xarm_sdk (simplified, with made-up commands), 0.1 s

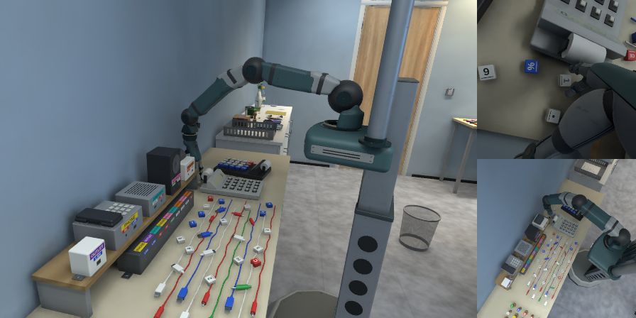R 713 12 882, 59 -10 -80, -79 14 -60, 96, tips 26 -10 124, 26 139 102, 4 113 124. Base. Camera -61 1110 1373, 40 -86 -32, -90 -43 5
arm.set_servo_cartesian([712.7, 11.7, 881.9, -142.9, 0.0, -100.0])
arm.set_gripper_position(850)
arm.move_thumb(25.8, -10.1, 123.6)
arm.move_index(26.3, 139.4, 101.8)
arm.move_middle(4.4, 113.1, 124.5)
base.move(0.0, 0.0, 0.0)

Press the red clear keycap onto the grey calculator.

arm.set_servo_cartesian([712.8, 11.8, 878.8, -142.9, 0.0, -99.9])
arm.move_thumb(24.9, -10.4, 123.8)
arm.move_index(26.2, 139.3, 101.9)
arm.move_middle(4.5, 113.1, 124.5)
